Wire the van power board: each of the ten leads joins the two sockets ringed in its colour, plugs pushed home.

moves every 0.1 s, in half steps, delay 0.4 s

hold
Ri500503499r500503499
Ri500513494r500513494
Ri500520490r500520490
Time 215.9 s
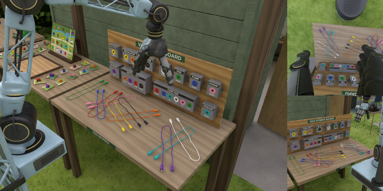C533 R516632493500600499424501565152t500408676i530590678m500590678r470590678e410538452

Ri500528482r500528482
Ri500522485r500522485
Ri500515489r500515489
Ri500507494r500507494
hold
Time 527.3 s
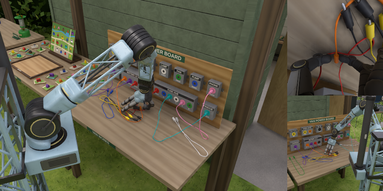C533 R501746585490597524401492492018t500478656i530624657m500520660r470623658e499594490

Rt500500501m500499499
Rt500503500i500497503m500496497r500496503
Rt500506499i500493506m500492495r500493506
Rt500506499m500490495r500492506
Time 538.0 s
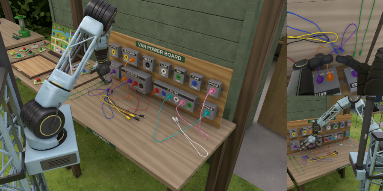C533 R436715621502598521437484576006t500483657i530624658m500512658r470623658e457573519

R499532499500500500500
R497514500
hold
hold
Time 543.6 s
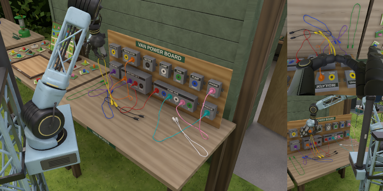C533 R435666616506599515432493573000t500489657i530608670m500508660r470595676e447555501

R508432490i500496502r500501500
R502440496i500494503
R501454501i500494503
R500472500i500495503
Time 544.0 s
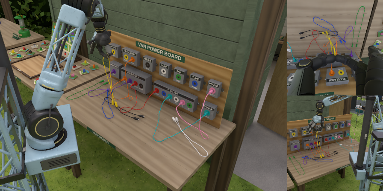C533 R444658605505599516433492574000t500489658i530606671m500508661r470593677e445548487

R500486500i500495502
hold
hold
Ri500498501
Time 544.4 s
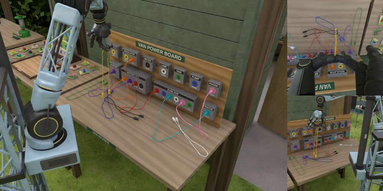C533 R445646604505599516433492574000t500490658i530601674m500508661r470594677e442545482

Ri500498501
hold
hold
hold
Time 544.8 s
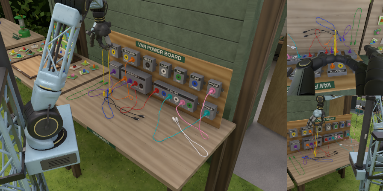C533 R445645604505599515433492574000t500490658i530596675m500508661r470594677e441545482

hold
hold
hold
hold
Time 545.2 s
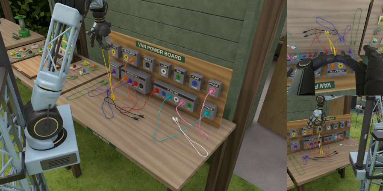C533 R445645604505599515433492574000t500490658i530595676m500508661r470594677e441545482

hold
hold
hold
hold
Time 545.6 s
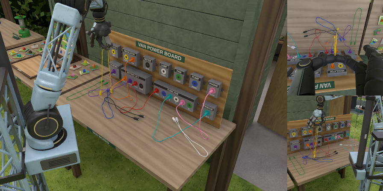C533 R445645604505599515433492574000t500490658i530595676m500508661r470594677e441545482

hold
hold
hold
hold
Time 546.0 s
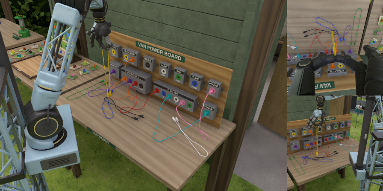C533 R445645604505599515433492574000t500490658i530595676m500508661r470594677e441545482

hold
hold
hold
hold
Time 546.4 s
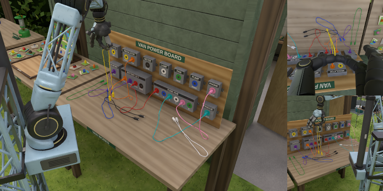C533 R445645604505599515433492574000t500490658i530595676m500508661r470594677e441545482

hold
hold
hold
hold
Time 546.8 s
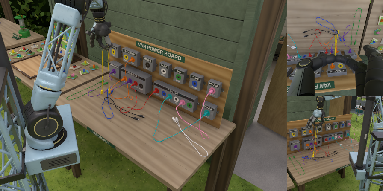C533 R445645604505599515433492574000t500490658i530595676m500508661r470594677e441545482

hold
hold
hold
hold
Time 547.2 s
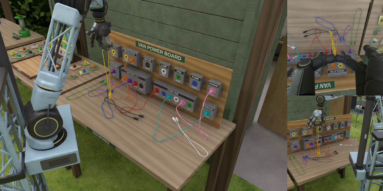C533 R445645604505599515433492574000t500490658i530595676m500508661r470594677e441545482

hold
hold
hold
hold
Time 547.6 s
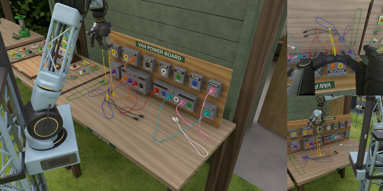C533 R445645604505599515433492574000t500490658i530595676m500508661r470594677e441545482

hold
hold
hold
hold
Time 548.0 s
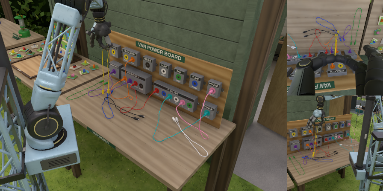C533 R445645604505599515433492574000t500490658i530595676m500508661r470594677e441545482

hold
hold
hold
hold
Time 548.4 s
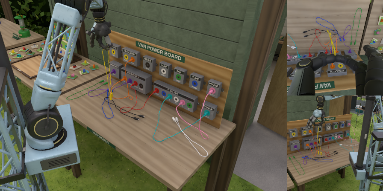C533 R445645604505599515433492574000t500490658i530595676m500508661r470594677e441545482

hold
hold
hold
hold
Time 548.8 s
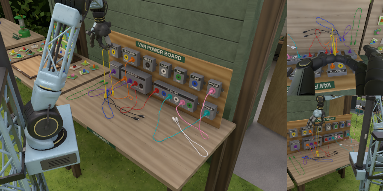C533 R445645604505599515433492574000t500490658i530595676m500508661r470594677e441545482

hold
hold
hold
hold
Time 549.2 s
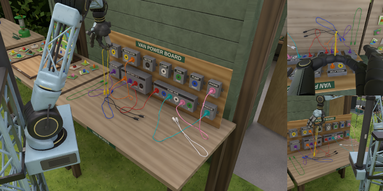C533 R445645604505599515433492574000t500490658i530595676m500508661r470594677e441545482

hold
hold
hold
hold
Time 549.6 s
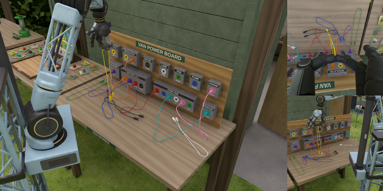C533 R445645604505599515433492574000t500490658i530595676m500508661r470594677e441545482

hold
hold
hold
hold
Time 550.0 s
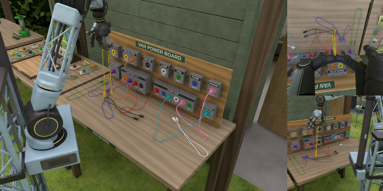C533 R445645604505599515433492574000t500490658i530595676m500508661r470594677e441545482

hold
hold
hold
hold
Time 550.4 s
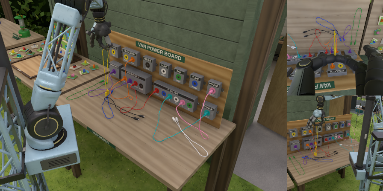C533 R445645604505599515433492574000t500490658i530595676m500508661r470594677e441545482

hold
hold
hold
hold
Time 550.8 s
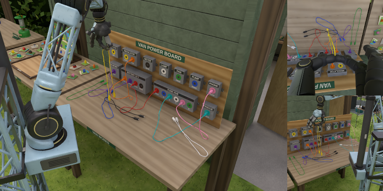C533 R445645604505599515433492574000t500490658i530595676m500508661r470594677e441545482

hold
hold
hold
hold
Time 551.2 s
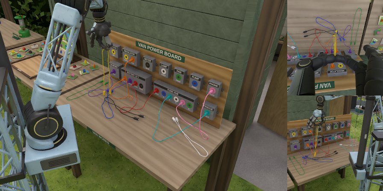C533 R445645604505599515433492574000t500490658i530595676m500508661r470594677e441545482

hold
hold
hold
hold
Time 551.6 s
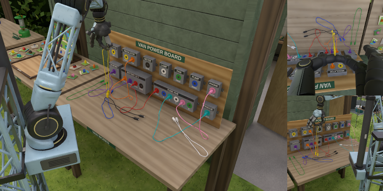C533 R445645604505599515433492574000t500490658i530595676m500508661r470594677e441545482

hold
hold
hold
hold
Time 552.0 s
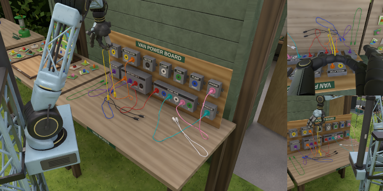C533 R445645604505599515433492574000t500490658i530595676m500508661r470594677e441545482

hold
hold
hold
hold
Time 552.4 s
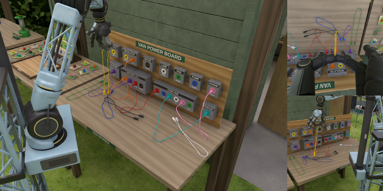C533 R445645604505599515433492574000t500490658i530595676m500508661r470594677e441545482

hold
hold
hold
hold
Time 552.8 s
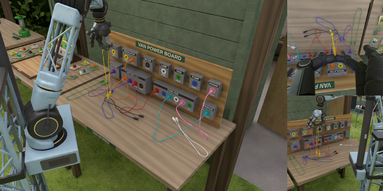C533 R445645604505599515433492574000t500490658i530595676m500508661r470594677e441545482

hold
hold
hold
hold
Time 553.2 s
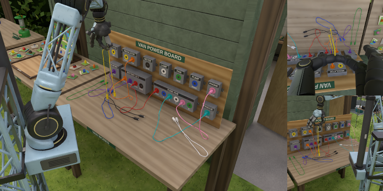C533 R445645604505599515433492574000t500490658i530595676m500508661r470594677e441545482

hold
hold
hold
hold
